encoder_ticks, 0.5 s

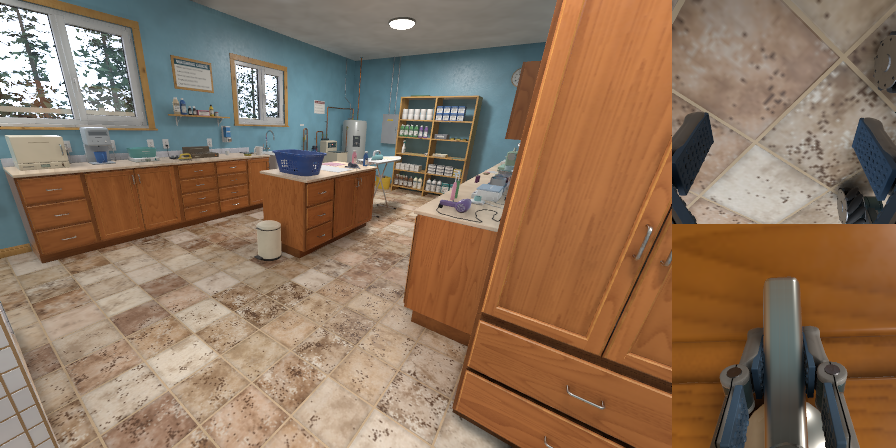R joints 12 12 -22 112 -54 -47 -31, 588 -219 860, 96 -28 1, -1 1 100, 23. L joints 11 30 -41 41 49 -35 -1, 253 411 305, 0 0 -100, -1 -100 0, 96. Torso joints 274. Base. Camera -1994 794 1384, 6 94 -34, 100 -5 4
2180,2179,1799,3323,1432,1514,1693,23,2170,2389,1582,2517,2609,1651,2041,96,274,0,0,2048

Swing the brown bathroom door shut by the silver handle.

2180,2172,1791,3321,1423,1514,1693,55,2169,2390,1582,2520,2608,1651,2043,96,274,0,0,2048
